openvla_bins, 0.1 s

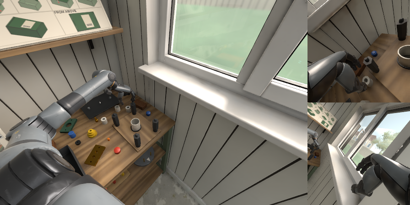R 538 151 92, -10 24 97, -13 -97 22, 44, tips 16 16 123, 26 76 124, 6 77 125, -13 40 66. L -167 -7 795, 1 76 65, -87 33 -37, 50, tips 17 -13 124, 27 -79 125, 6 -80 125, -13 -40 67. Base. Head 30 42. Camera 618, 0 -74 -67

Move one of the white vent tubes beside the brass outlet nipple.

128 128 128 128 128 128 117 128 128 128 128 128 128 128 128 128 128 128 128 128 129 129 128 128 128 134 128 128 128 128 128 128 128 128 128 128 128 128 128 128 128 128 128
